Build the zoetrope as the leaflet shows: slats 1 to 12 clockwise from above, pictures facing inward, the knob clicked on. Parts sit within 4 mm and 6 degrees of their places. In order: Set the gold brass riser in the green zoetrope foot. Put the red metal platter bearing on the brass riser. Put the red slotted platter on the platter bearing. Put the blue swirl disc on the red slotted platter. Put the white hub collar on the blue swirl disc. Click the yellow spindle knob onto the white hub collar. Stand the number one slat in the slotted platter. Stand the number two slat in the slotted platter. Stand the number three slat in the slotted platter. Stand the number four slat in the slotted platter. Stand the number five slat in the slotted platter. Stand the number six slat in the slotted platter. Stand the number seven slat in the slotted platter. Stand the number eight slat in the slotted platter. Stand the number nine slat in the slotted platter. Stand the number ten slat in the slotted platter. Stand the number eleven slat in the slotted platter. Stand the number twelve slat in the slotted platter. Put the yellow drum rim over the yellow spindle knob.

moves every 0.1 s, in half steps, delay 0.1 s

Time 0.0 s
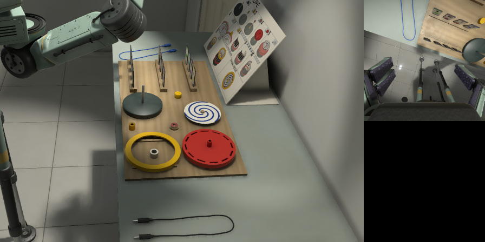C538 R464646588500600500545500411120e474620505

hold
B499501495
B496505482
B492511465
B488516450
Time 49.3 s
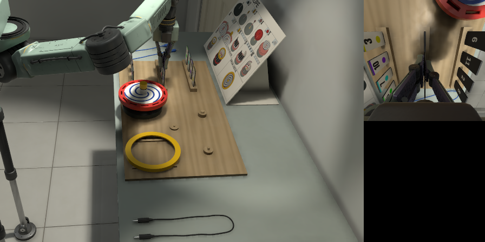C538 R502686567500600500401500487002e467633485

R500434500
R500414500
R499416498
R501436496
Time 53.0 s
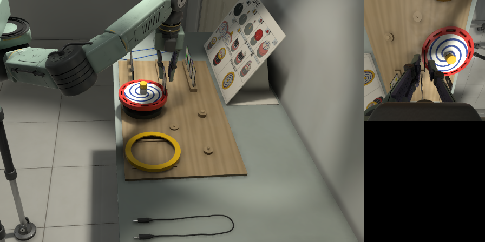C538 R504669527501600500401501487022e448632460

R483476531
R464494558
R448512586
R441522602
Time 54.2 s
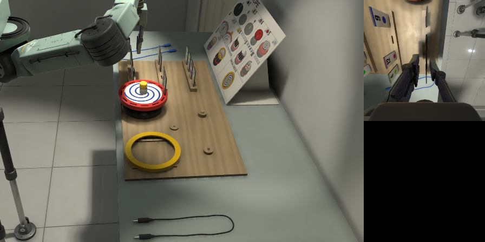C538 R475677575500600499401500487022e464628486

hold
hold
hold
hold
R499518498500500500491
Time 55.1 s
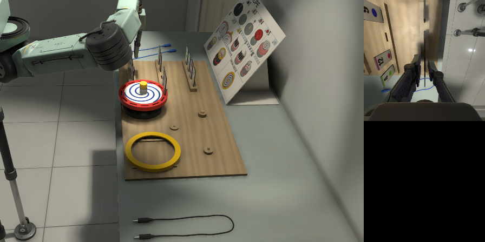C538 R474684576500600500401500487012e467633487

hold
hold
hold
hold
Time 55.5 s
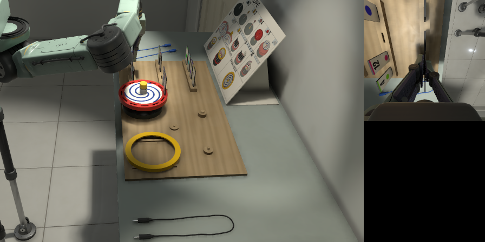C538 R474686576500600500401500487002e467633487

R500496500
R500474500
R500446500
R501414497
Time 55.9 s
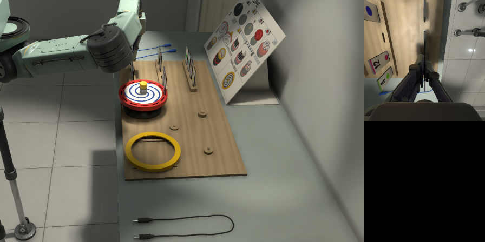C538 R474683576500600500401500487002e466631487

R504394492500502500500
R511386477500506500500
R520394460498510501500
R533412434498518501500
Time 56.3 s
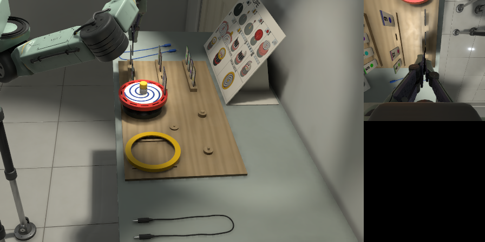C538 R476661573501600500401501490002e462622486

R543430412498524501500
R550456397500526500500
R553472392500526500500
R554480390498528501500
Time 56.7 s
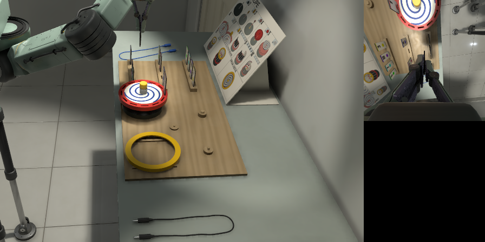C538 R484649558500600500400500504002e456620478

R554484390498528501500
R556494389498530501500
R553508392498528501500
R547530407497524499500
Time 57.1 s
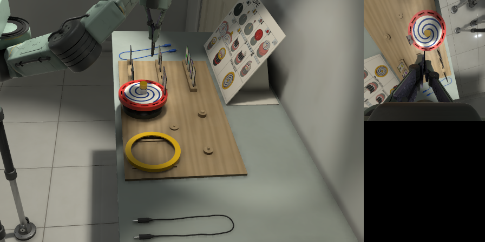C538 R495645535500600501403499524002e449623467

R538548424499520498500
R524558452499512498500
R511554477
R504532492498502501500
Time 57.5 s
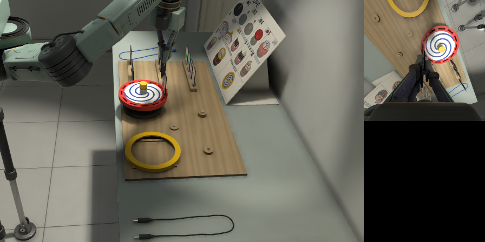C538 R503655518500600500407500538002e445630458

R500512500
hold
hold
R502520499
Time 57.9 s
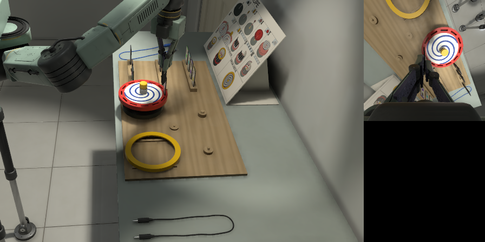C538 R503658518500600500408500539002e445630458

R503544501
R502560499
R500562500
R500548500
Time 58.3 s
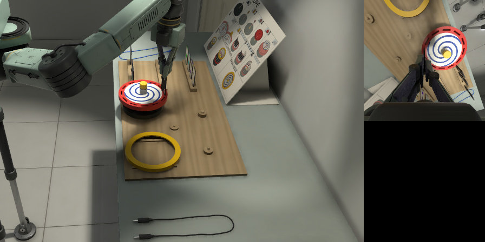C538 R503665518500600500408500538002e445634456

R500534500
R500524500e494504494
R500522500e492498494
R500514500e492496496
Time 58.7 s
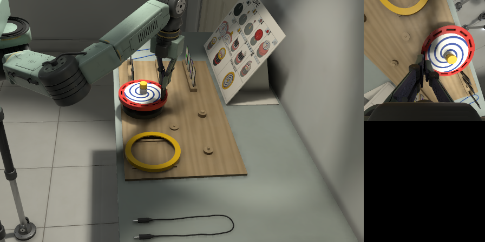C538 R503674518500600500408500539002e445637454

hold
hold
hold
R500500500500500500510
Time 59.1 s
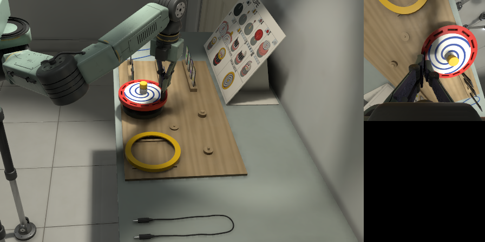C538 R503675518500600500408500538002e444637454

R500500500500500500507
hold
hold
R500486500500500500509
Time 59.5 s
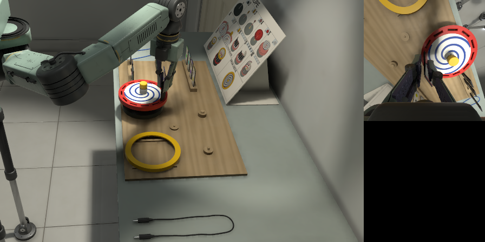C538 R503675518500600500408500538013e444637454

R500462500
R501446502
R501446504
R509464516500494500500
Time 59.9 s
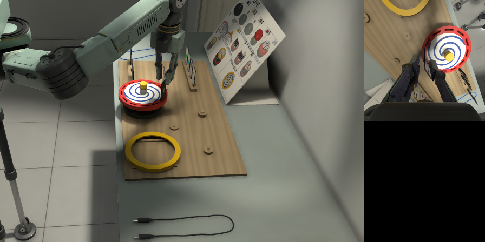C538 R503666518500600500408500539022e444632456

R525486536500486500500
R539508561500478500500
R553522584499470498500
R561532596499464498500
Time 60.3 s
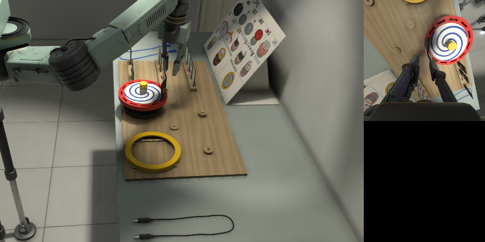C538 R511666530500600500403500525022e454632466

R564538599500462500500
R563540597500464500500
R560540594499466498500
R553534584501470497500
